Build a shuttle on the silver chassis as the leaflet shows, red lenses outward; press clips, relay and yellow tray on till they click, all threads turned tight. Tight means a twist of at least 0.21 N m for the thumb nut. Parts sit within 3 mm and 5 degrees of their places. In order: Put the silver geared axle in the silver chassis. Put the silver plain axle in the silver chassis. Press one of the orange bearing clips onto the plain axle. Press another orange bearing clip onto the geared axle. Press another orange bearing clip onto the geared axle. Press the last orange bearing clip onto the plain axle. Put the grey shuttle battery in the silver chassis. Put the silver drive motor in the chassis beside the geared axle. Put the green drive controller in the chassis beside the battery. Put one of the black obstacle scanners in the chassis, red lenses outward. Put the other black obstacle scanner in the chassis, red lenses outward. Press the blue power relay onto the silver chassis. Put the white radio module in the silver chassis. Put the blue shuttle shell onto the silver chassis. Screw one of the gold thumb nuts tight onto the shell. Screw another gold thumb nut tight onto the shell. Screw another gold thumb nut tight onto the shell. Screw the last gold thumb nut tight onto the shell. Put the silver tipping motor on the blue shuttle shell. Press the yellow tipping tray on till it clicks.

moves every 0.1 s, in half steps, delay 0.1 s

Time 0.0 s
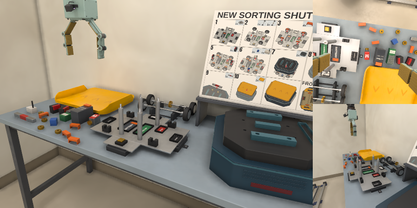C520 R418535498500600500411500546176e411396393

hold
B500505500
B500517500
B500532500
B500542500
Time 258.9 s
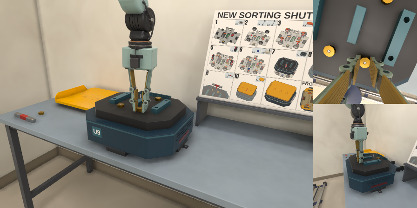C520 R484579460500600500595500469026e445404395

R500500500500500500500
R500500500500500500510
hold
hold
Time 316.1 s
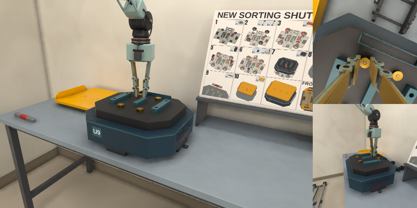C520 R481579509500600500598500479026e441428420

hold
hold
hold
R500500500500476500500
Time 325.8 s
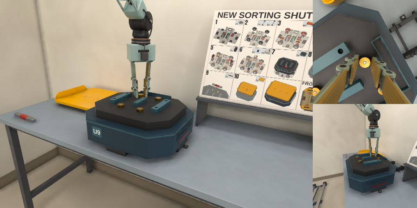C520 R481579509500600500589500545036e441428420

R500500500500418500500
R500500500500418500500
R500500500500418500500
R500500500500418500500
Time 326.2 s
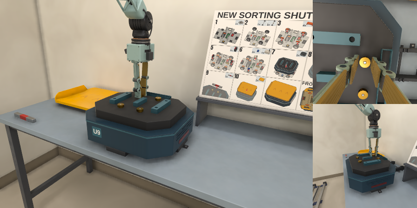C520 R481579509500600500546500589036e441428420

R500500500500418500500
R500500500500418500500
R500500500500418500500
R500500500500418500500
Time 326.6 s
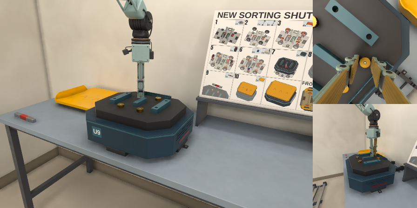C520 R481579509500600500487500599036e441428420

R500500500500418500500
R500500500500418500500
R500500500500418500500
R500500500500418500500
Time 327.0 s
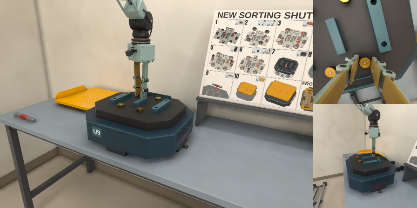C520 R481579509500600500432500574036e441428420

R500500500500418500500
R500500500500418500500
R500500500500418500500
R500500500500418500500
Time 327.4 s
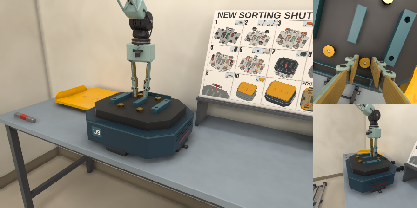C520 R481579509500600500402500521036e441428420

R500500500500418500500
R500500500501420498500
R500500500501418498500
R500500500500418500500
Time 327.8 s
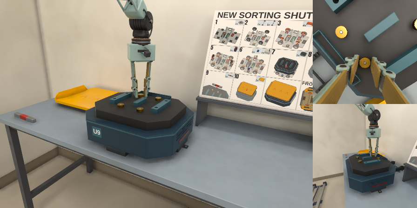C520 R481579509500600500408500462036e441428420

R500500500500418500500
R500500500500418500500
R500500500500418500500
R502500501500426500477
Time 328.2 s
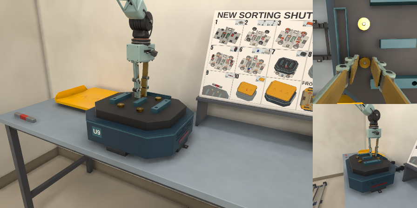C520 R481579509500600500447500415036e441428420

R500500500500456500500
hold
R500500500500498500500
R500500500500508500500
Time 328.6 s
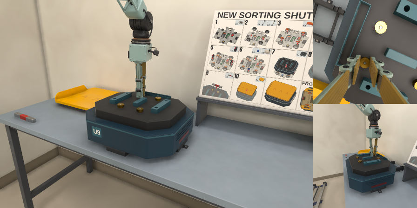C520 R481579509500600500479500402026e442428420

R500500500500538500500
R500500500500568500500
R500500500500580500500
R500500500500582500500
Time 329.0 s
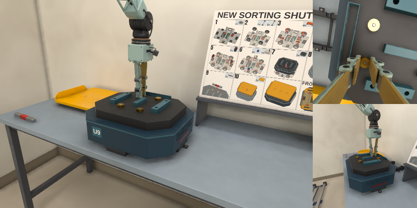C520 R481579509500600500455500411026e442428420

R500500500500582500500
R500500500500582500500
R500500500500582500500
R500500500500582500500
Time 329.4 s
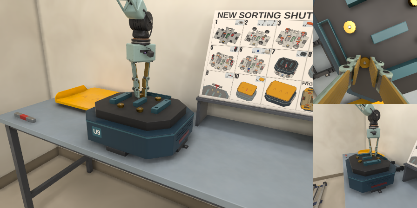C520 R481579509500600500412500453026e441428420

R500500500500580500500
R500500500500582500500
R500500500500582500500
R502500501500582500500
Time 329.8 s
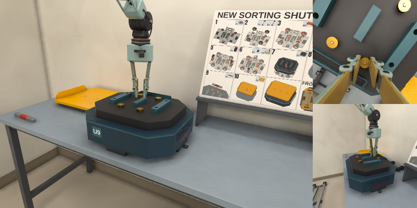C520 R481579509500600500401500512026e441428420

R502500501500582500500
R502500501500582500500
R502500501500582500500
R502500501500582500500
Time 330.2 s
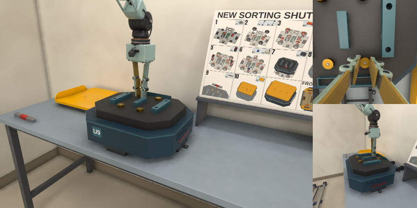C520 R481579509500600500425500566026e441428420

R502500501500582500500
R502500501500582500500
R503500500500582500500
R503500500500582500500
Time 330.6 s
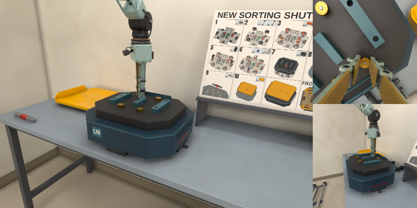C520 R481579509500600500477500597026e441428420

R503500500500582500500
R501500498500582500500
R501500498500582500500
R501500498500582500500
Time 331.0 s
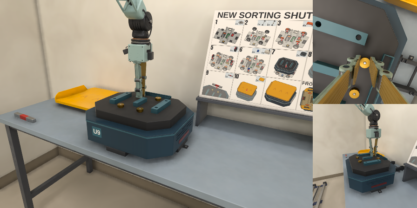C520 R481579509500600500537500593026e441428421

R501500498500582500500
R501500498500584500500
R501498498500578500500
R500498500500550500500
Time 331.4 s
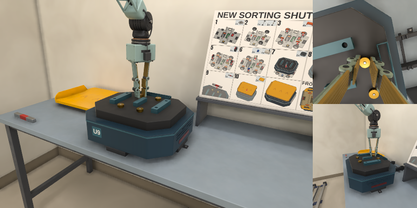C520 R481580509500600500582500557027e441428421

hold
hold
R502498501500500500510
R502498501502500501508
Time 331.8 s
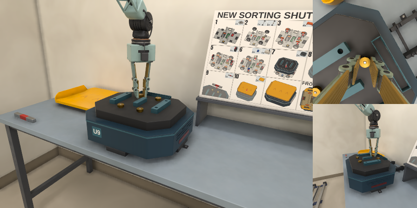C520 R481580509500600500593500538027e441428421

hold
R498498499
hold
R500488500
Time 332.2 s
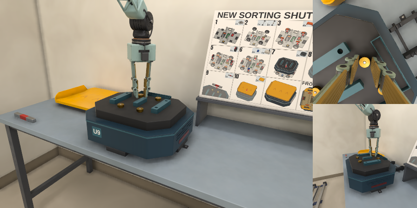C520 R481579509499600500593500538036e442428420

R500470500
R486456499500500500503
R464454501500498500500
R432462505498494499500
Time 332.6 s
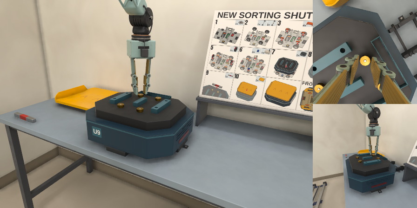C520 R480574509499600501593500538036e440425418

R400472509498488499500
R379484511498486499500
R373496512500484500500
R373502509499484502500
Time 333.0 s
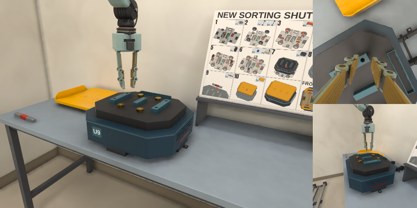C520 R461568510501600501590499544039e428418417

R373508509499484502500
R373512509499484502500
R373514509498484503500
R374516510499484504500
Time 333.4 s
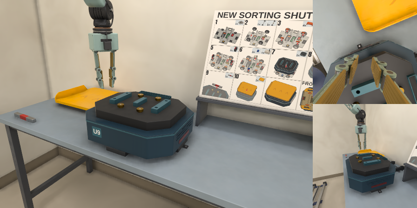C520 R434569512502600501584498555039e413415419

R373520512500484503500
R374524510500486503500
R374526508500486503500
R377526510499484504500
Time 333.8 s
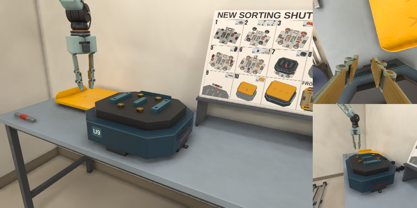C520 R408573514502600500577499564039e398415422

R374526510500484503500
R376530511500484503500
R375534509500484503500
R377534510500484503500
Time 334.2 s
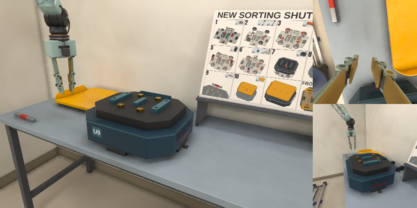C520 R381579516501600500569499572039e383419425

R378536508500486503500
R378540508500486503500
R380544509502484504500
R380546509502484504500
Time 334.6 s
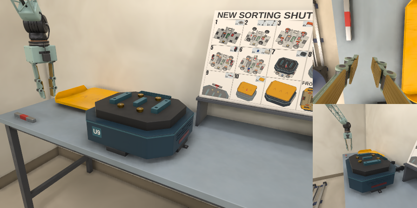C520 R355587518502600499561499579039e367426429

R384550510502484504500
R393558509500486503500
R405564508500486503500
R431558507502490504500
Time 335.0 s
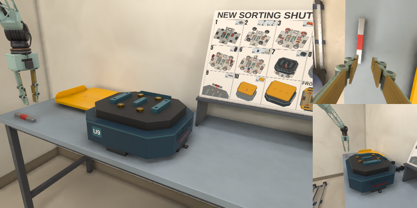C520 R331597519501600499551500586039e352436433

R463546503
R487526501
R499512502
R502502501
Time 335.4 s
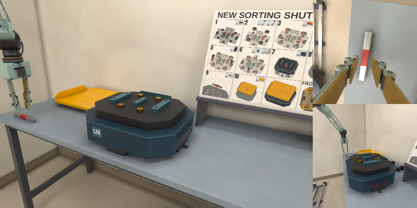C520 R321607520501600499548500588039e345444436

hold
hold
R500514500
R498536499500502500500
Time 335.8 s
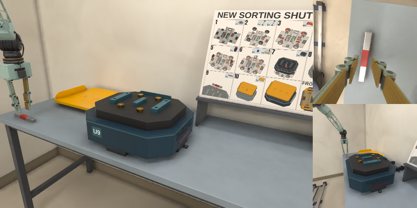C520 R321608520500600500548500588039e346444436

R498548499
R498542499
R501526498
hold
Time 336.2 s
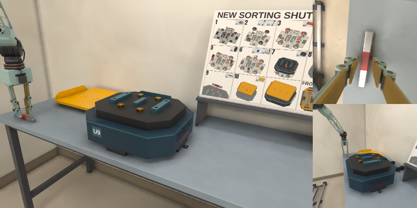C520 R320616520500600499548500588039e345449439

R500500500
R500498500502500501471
hold
R500500500
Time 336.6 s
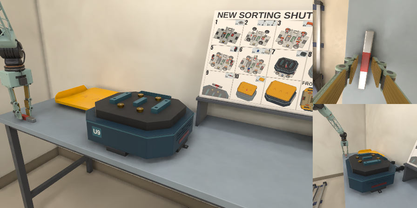C520 R320617520500600500548500588039e345450439

hold
hold
hold
hold
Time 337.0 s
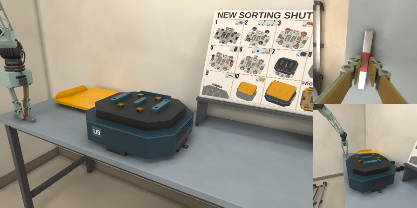C520 R320617520499600500548500588021e345450439

hold
R503478500
R507456500
R533430499
R563422498498500499500
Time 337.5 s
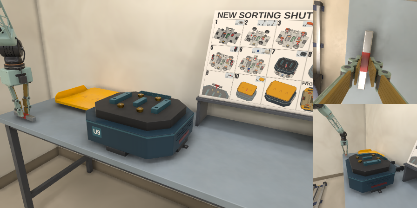C520 R321613520499600501548500588021e346446437

R590420498
R606426497
R617438495
R621440496
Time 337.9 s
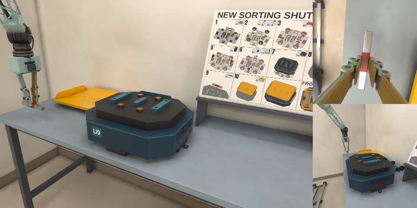C520 R338597519499600501548499588021e357433433

R623446497
R624450499
R626454497
R627456495500498497500
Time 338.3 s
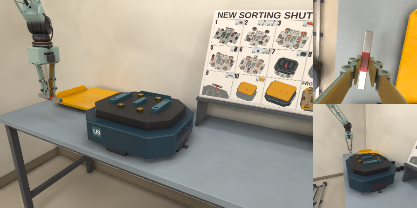C520 R363585519499600501548500588021e374424429

R628458496
R628458496
R627462498497500498500
R627464498
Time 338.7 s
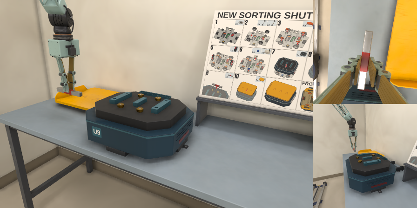C520 R390577518499600501547500588021e389419425

R628468496
R628470496
R628470496
R630472498
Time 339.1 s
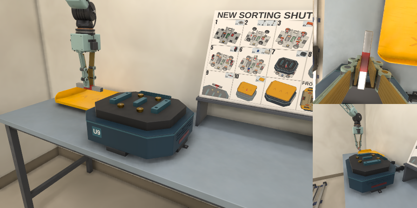C520 R417569518499600500547501588021e405417422

R630476498
R630478498
R630480498
R631482496
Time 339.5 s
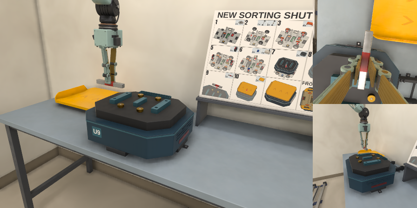C520 R445564517499600500547501588021e420418420

R631486496502498497500
R631492496
R633500497
R630508498
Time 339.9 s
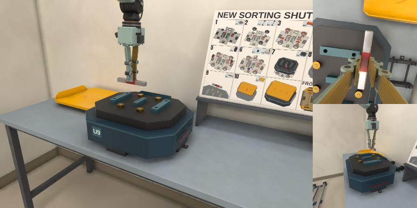C520 R472561517499600500546501589021e435423419

R610522498
R586532498
R550538499501500496500
R524532500
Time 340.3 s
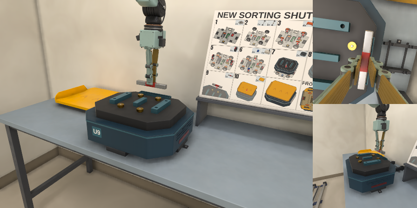C520 R496565516498600500547501589021e449432420

R504520501
hold
hold
hold
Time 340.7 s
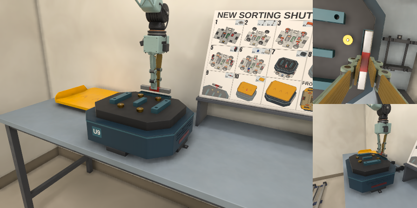C520 R500570516500600500546500589021e450435421

hold
hold
R500512500
R500524500
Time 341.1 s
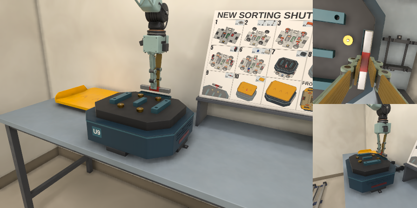C520 R499570516500600500546500589021e450435421

R500528500
R500520500
R500516500
R500518500
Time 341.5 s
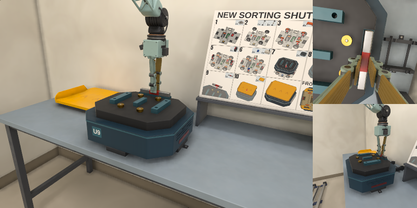C520 R499575516500600500546500589021e451437423

hold
hold
R500504500500502500517
hold
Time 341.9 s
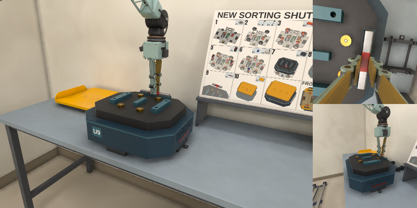C520 R499577516500600500546500589021e451438423

hold
hold
R498496499500498500500
R496482502500494500500
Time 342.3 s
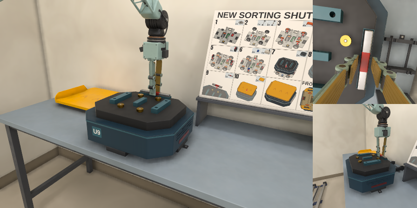C520 R499577516500600500547500588039e451438423

R491464509502490501491
R479452522502476504500
R465454539502462504500
R444470561504450505500
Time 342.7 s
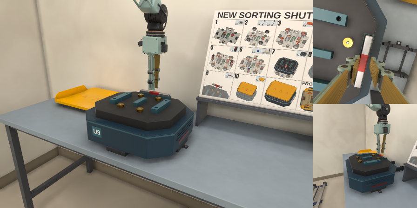C520 R496570519498600502535499594030e450436422

R428488576505442506500
R422510584507438507500
R422524584510436507500
R423534583511436508500
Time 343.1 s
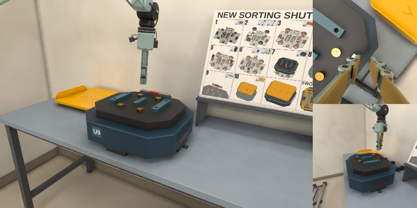C520 R481568535493600503493497600030e444442429

R423542580513436507500
R425552579515436506500
R427558578515436506500
R433564575518438506500
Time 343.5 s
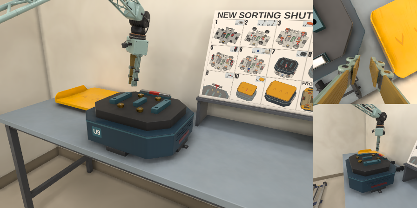C520 R465576551487599505449489585030e438456439

R437574570518440506500
R447578556519444504500
R460580545518450503500
R478564526513468502500
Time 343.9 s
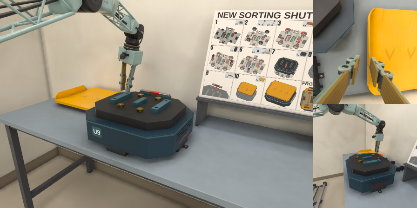C520 R453591564482598508418480554030e434475448

R492540511508488503500
R499518502
hold
hold
